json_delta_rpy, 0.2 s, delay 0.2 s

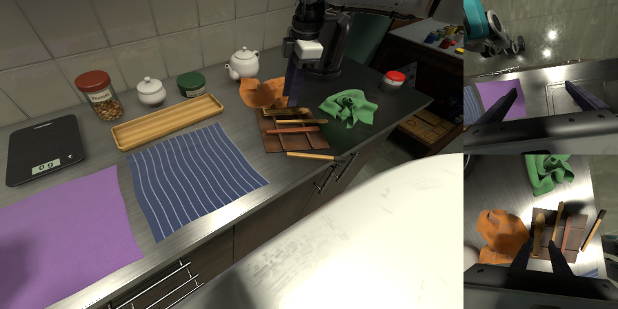R 486 -459 987, -1 1 -100, -89 46 1, 42. L 312 435 1161, 0 0 -100, 0 100 0, 128. Base. Head -32 50. Camera 135 -41 1346, 54 -34 -77, -53 -85 0

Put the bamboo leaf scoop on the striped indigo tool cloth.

{"right": {"position": {"x": -0.6, "y": -0.6, "z": -0.8}}}
